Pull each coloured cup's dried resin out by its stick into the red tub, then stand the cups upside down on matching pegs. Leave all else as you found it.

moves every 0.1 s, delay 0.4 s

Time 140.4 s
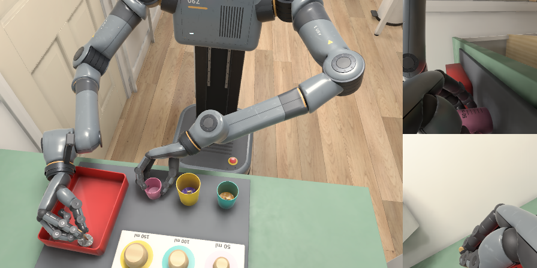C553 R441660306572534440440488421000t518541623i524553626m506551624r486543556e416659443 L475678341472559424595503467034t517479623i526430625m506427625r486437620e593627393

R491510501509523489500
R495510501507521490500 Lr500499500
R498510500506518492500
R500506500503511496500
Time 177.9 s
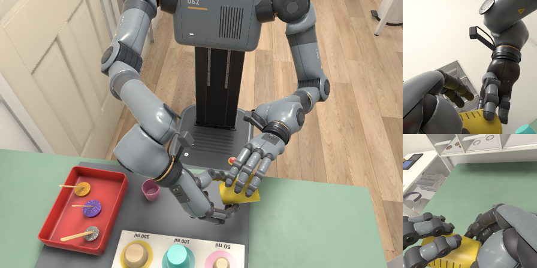C553 R520651323573555541519541411044t517515623i526577625m506575624r487541558e451634410 L526646326454553429526585547077t517502624i528409625m506408625r484411622e602681437

R463492490466481515500 L454526523491514474500
R461493488467482516500 L452527520492515476500
R461494485467482518500 L450528518491516477500
R461497484467483520500 L449528516490517477500
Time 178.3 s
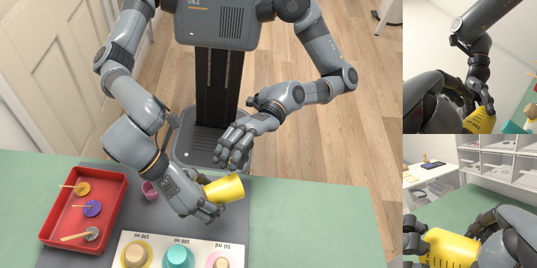C553 R511650322557577529537507408044t517515623i526577625m506575624r487542557e444636412 L523645339464561430556575536077t517500624i528407625m506407625r483407621e618667432

R462500483468484521500 L450527514488520477500
R464503483469484522500e485499507 L456523511487523477500
R468507483469485523500 L465519508487524478500
R474511486470486524500 L478512504490520482500
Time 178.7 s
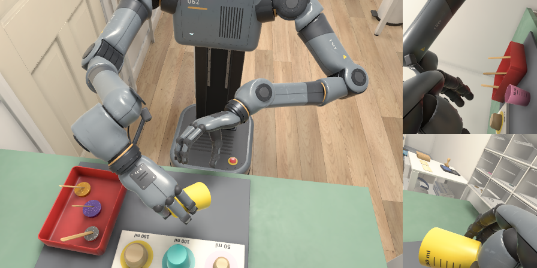C553 R492648315530595492567474430044t517515623i526577625m506575624r487542557e437635415 L501658349474564427588546509076t517500624i528407625m506407625r483407621e615658419

R479516488470486526500 L490505501494513489500
R485517492473488524500 L497501500498506496500
R492517496479491520500
R496511498487495513500 L500499500500501500500
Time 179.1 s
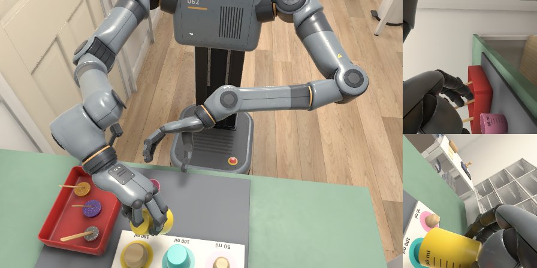C553 R476649306507588452589473463044t517515623i526577625m506575624r487542557e431636418 L482668353473559424596512475076t517500624i528407625m506407625r483407621e605645403

R499505499494498506500
R500501500
hold
hold
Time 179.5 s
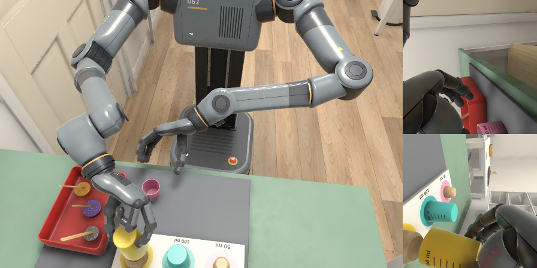C553 R468655301492562422599495486044t517515623i526577625m506575624r487542557e426642423 L480669353470558424593500463076t517500624i528407625m506407625r483407621e603637399

hold
hold
L499500501
hold
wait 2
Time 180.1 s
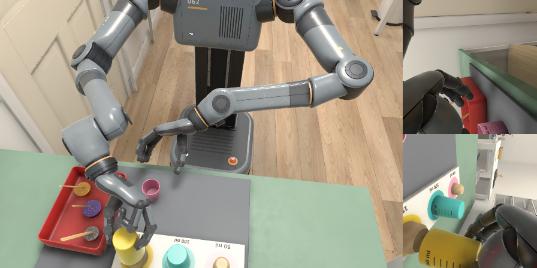C553 R468656301490557419599500488044t517515623i526577625m506575624r487542557e426644424 L480669353470558424593500463076t517500624i528407625m506407625r483407621e603636399

R501505501
R502511502
R501519502
R501523501t501513498m500494499r500501499
R500523500
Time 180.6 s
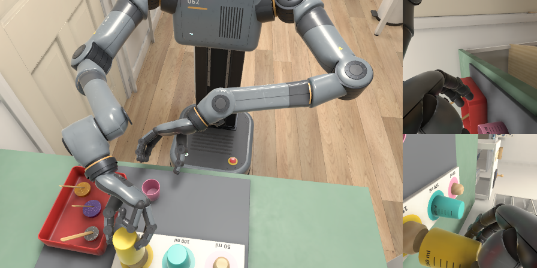C553 R468656301490557419599500488044t517515623i526577625m506575624r487542557e426644424 L479669353469558424593500463076t517500624i528407625m506407625r483407621e602637399

R500517500
R500510500
R500505501
hold
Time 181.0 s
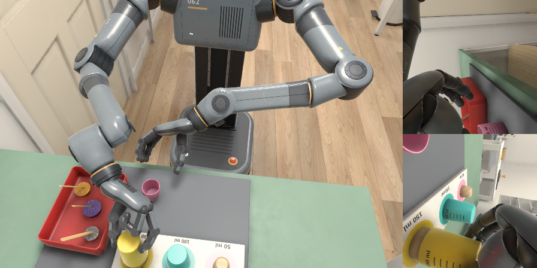C553 R469665301490558419599500488044t517515623i526577625m506575624r486543557e426647425 L479669353469558424593500463076t517500624i528407625m506407625r483407621e602637399

hold
hold
R500501500t501507500i500497500m500497500 L498503496t500495500i500505500m500505500r500504500
Rt501500500i500499500m500499500 L496506491
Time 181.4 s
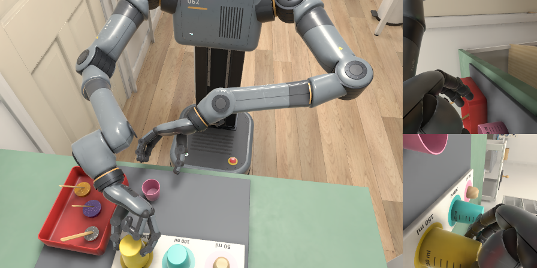C553 R469668301490557419599500488044t517515623i526577625m506575625r486543556e427649426 L479669353469558424593500463076t517500624i528407625m506407625r483407621e602637399

R500502500t500499500i500501500m500501500 L494511484t500495500i500505500m500505500
Rt500499500i500502500m500502500 L493514479t500495500i500505500m500505500r500504500
Rt500499500i500502500m500502500 L492516478t500495500i500505500m500505500r500504500
Rt500498500i500503500m500503500 L492515480t500496500i500505500m500505500r500504500
R500497502t501492500i501508500m500510500r500499504 L494511485t500496500i500505500m500505500r500504500
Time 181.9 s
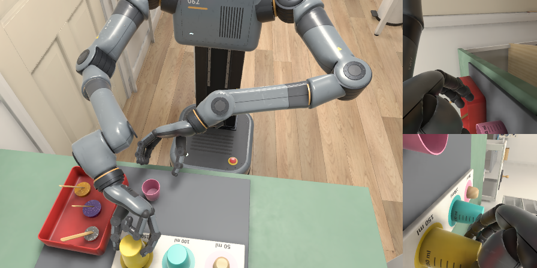C553 R469668301490557419599500488045t516515623i526578625m506575625r486543556e427649426 L479670352469558424593500463072t517497624i528410625m506409625r483409621e601637399

R501492505r500497506 L496506491t500496500i500505500m500505500r500505500
R502481511501500499500t500495500r500497507 L498502496t500496500i500505500m500505500r500505500
R502472516503501497500t500499500i500501500r500499505 Lt500496500i500505500m500505500r500505500
R502469517510505490500r500500504 Lt500496500i500505500m500505500r500505500
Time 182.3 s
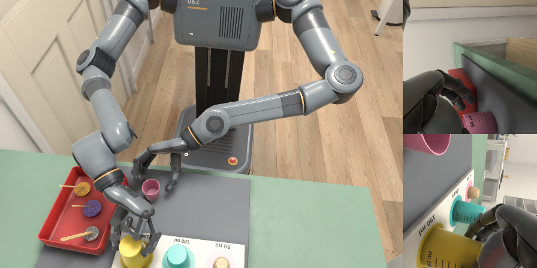C553 R469669301490558419599500488050t516512623i527580625m506578625r486543556e427649426 L475677342470558424593500463058t517491624i527417625m506416625r484414621e596639397

R503471516518509482500r500500503 Lt500496500i500505500m500505500r500505500
R504474513524513477500 L501500500t500496500i500505500m500505500r500505500
R506477511528515475500 L501499500t500496500i500505500m500505500r501506500
R507480510529516475500 L502495500500499500500t499500500i500505500m500501500r501506500
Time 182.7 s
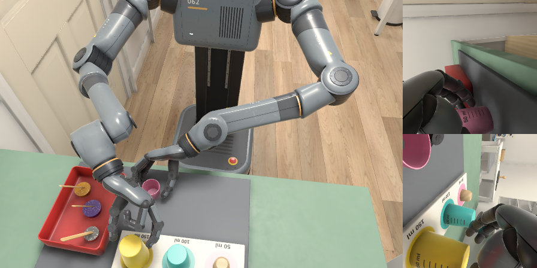C553 R469664304491558419599499488065t517506624i527587625m506587625r487540563e424648428 L474678340469558424593500463049t517487624i526422625m506422625r484419621e594639396

R508483509530516476500 L505488500501498502500i500503500r501506500
R509486509530517477500 L514476501505492508500t500493499m500502499r501507500
R511488509530518477500 L522466501510485514500t501486498i500505499m500504499
R512492510531519479500e506491493 L529467499514480521500t502482497i499507498m500506498
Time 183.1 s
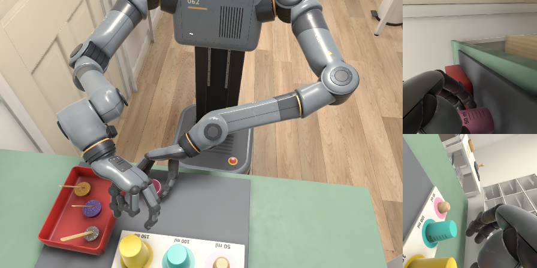C553 R470653312499580440593479469065t517506624i527587625m506587625r487540566e424643425 L475678340469558424593500463040t517483624i526428625m506427625r485425621e594639396

R513494509531520480500e505492494 L532471495516477527500i499508497
R514497508531521481500 L533476491517477530500t502483497i499510497m500508498r500502499
R514500509532521482500 L533477488516478532500t502484497i499510498
R514501509532522484500 L533478486515480534500
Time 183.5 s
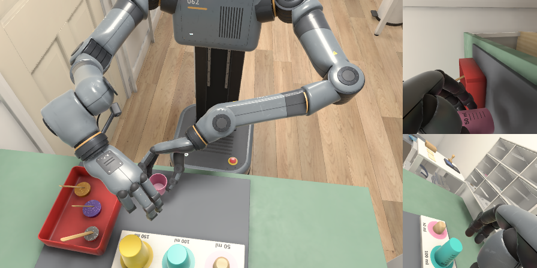C553 R475646317520596478571471436065t517506624i527587625m506587625r487540566e428639421 L479671340471559425595510471038t516483624i526430625m506428625r486433621e600642400

R514503508532522485500 L532478485514482535500i499509498r500501500
R514506508531522486500 L529480483513485535500
R512507507529521488500 L525483484511488533500
R509506505522516491500 L517489488507491524500
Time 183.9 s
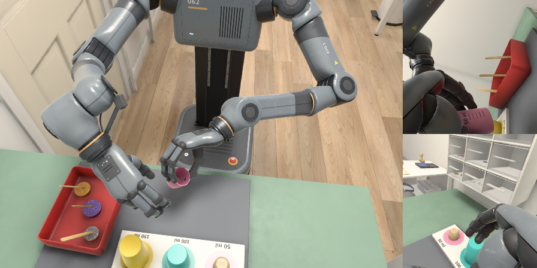C553 R482644322546588512541491409065t517506624i527587625m506587625r487540566e430637419 L492659338469565430586550508035t517481623i526431624m506429625r486435621e605662415

R505504503514510495500 L509495493503495514500
R502502501507505498500 L503498497501498506500
hold
hold
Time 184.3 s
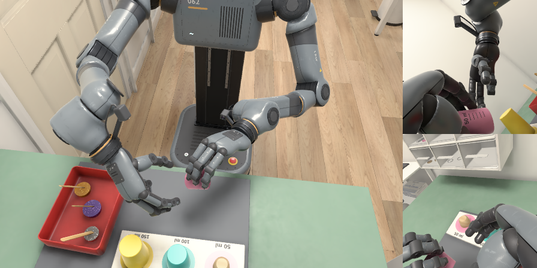C553 R489645327573562530509535407065t517506624i527587625m506587625r487540566e432639418 L506649331451558435541581541035t517482623i526431625m506429625r486435621e595680430

hold
R505500501t500503500i500498500m500497500
R511502502499499500500t500505500i500495500m500495500
R519504503t500505500m500495500
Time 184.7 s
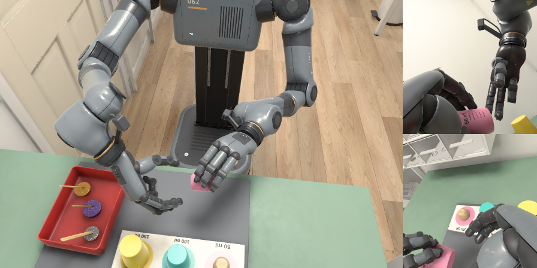C553 R491646327578554531502547412065t517506624i527587625m506587625r487540566e433640418 L508648330447553434529585545035t517482623i526431625m506429625r486436621e590684434

R523505504t500505500i500495500m500495500
R523506504500499499500t500504500i500495500m500494500
R521507504t500504500i500495500m500494500
R514505503t500504500i500495500m500494499
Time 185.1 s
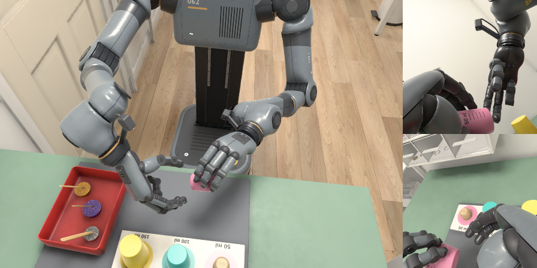C553 R494647328578555531503546411058t517509624i527584625m506584625r487540566e433640418 L508648330447553434529585545035t517482623i526431625m506429625r486436621e590684434

R506502502499500500500t500504500i500495500m500494499
R501500501t500504500i500495500m500494500
R500500500t500504500i500495500
Rt500504500i500501500m500501500
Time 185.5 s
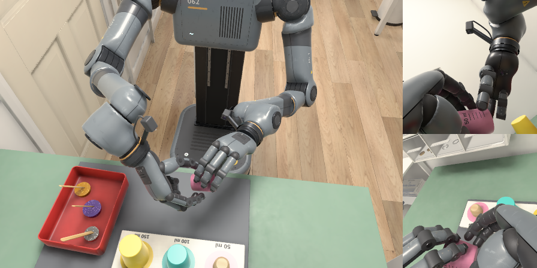C553 R503650330578554532504546411047t517514624i526578625m506577625r487540566e436643418 L508648330447553434529585545035t517482623i526431625m506429625r486436621e590684434

Rt500504500i500501500m500501500
Rt500503499i500497499m500497499 L500500500
Rt500506499i499492499m500494499r500501498
Rt501511498i499490498m500491498r500500497 Lt501487498i500506499m500504499
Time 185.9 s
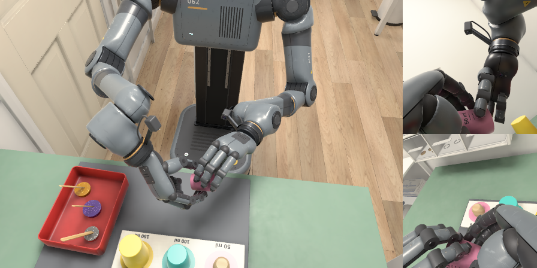C553 R504650330578554531504545411038t517518624i526574625m506571625r487540566e436644418 L508648330447553434529585545035t517482624i526431625m506429625r486436621e590684434

Rt501512498m500493498 Lt500496500i500502500m500501500
R500501501t501513498r500500497 L500501500t500501500i500499500m500499500r500499500
Rr500500497 Lt500501500i500499500m500499500r500498500
Rm500494498r500500497 L500501500t500502500i500498500m500498500r500497500
R500500500r500500497 Lt500502500i500498500m500498500r500497500
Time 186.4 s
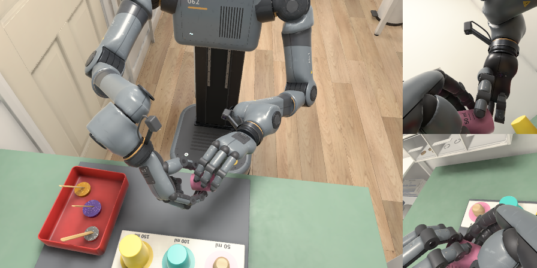C553 R504650330578554531504545411036t517520623i526573625m506571625r487541565e436644418 L508648330447553434529585545035t517482624i526431625m506429625r486436621e590684434

Lt500505500i501493500m500494500r499493500
Rr500501497 L502499502t500509500i501487500m500489500r499484500
R499500500497498501500 L504495506i501487500m500489500
R498500499489493505500 L512488514t500504500r499488500
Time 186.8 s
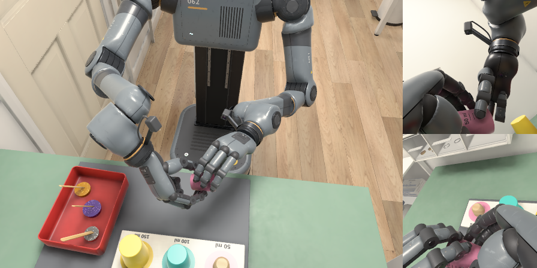C553 R504650330578554531504545411034t517520623i526572624m506570624r487540561e436644418 L508648330447553434529585545040t517484624i526429625m506427625r486434621e590684434

R497500497481488508500r500501499 L522483521
R499499492474484512500e497494499 L535483523
R502500487469481515500 L546486520
R506500482468480517500 L554494510r500499500
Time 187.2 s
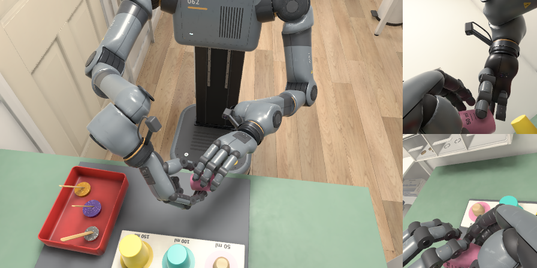C553 R504650330577555531505544410034t517520623i526572624m506570624r487541558e436644418 L509647331447553434529585545058t517492624i527417625m506417625r484420621e590684435

R510501479468480518500 L557502501
R513501476469481520500 L552506496
R514502474469482521500 L541506495
R515503473470483522500 L523503496
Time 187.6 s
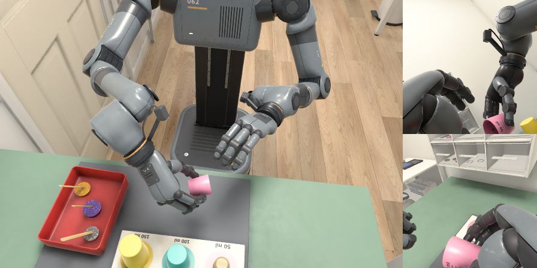C553 R502651326560577523522512403034t517520623i526572624m506570624r487542557e436642418 L523641340447553434529585545062t517493624i527414625m506415625r484415621e605681441

R516505473471483523500 L508501498
R517507474471484525500
R516510476471484526500
R515512479472485527500
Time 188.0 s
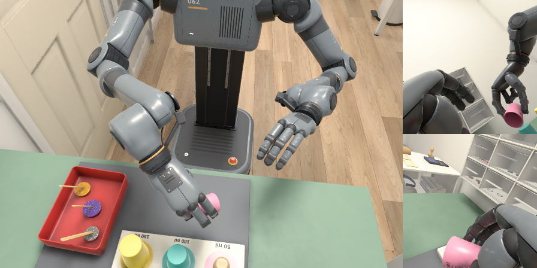C553 R506652317535594500547482414034t517520623i526572624m506570624r487542557e442638414 L543642340447553434529585545062t517493624i527414625m506415625r484414621e624671450

R513515482473486528500
R510519487475487529500
R507520492477489527500
R504516496484492519500
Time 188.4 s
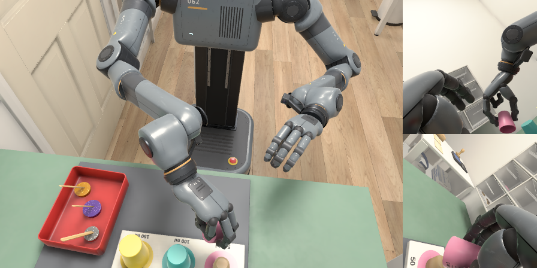C553 R513655302503591459578473444034t517520623i526572624m506570624r487542557e450634411 L547642339447553434529585545062t517493624i527414625m506415625r484414621e625669451

R502510499491496511500
R500504500496498505500
hold
Rt502513498r500501500
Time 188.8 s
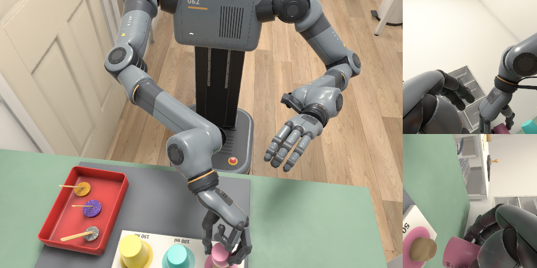C553 R517662295481566427595493469034t517520623i526572624m506570624r487542557e454636411 L547642339447553434529585545062t517493624i527414625m506415625r484414621e625669451

hold
hold
hold
hold
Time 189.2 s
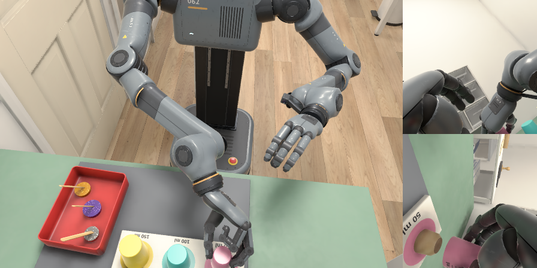C553 R517664295478557421596500473034t517520623i526572624m506570624r487542557e455638411 L547642339447553434529585545062t517493624i527414625m506415625r484414621e625669451

L501500500
hold
hold
hold
R501506501
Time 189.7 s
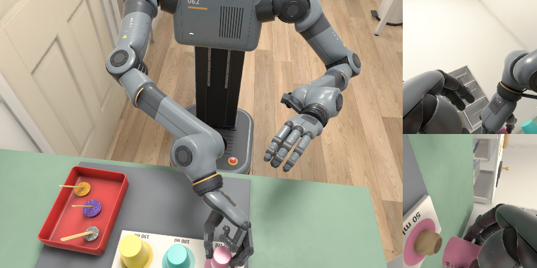C553 R517664295478558421596500473034t517520623i526572624m506570624r486543557e455638411 L547642339447553434529585545062t517493624i527414625m506415625r484414621e625669451

R501512502
R501520501
R501524500
R500523501
R500517501
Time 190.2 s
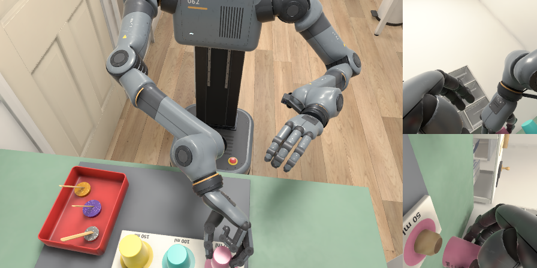C553 R517665295478558421596500473034t517520623i526572624m506570624r486543557e455638411 L547642339447553434529585545062t517493624i527414625m506415625r484414621e625669451

R500510500
R500505500
hold
hold
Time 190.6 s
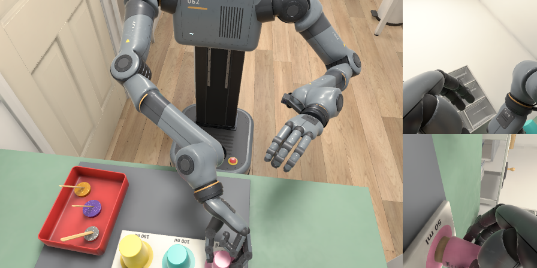C553 R518674295478558421596500473034t517520623i526572624m506570624r486543557e456643412 L547642339447553434529585545062t517493624i527414625m506415625r484414621e625669451

Rt501509498i500495499m500496499
R500501500t500503500i500498500m500499500
R500502500t500499500i500501500m500501500
Rt500499500i500501500m500501500
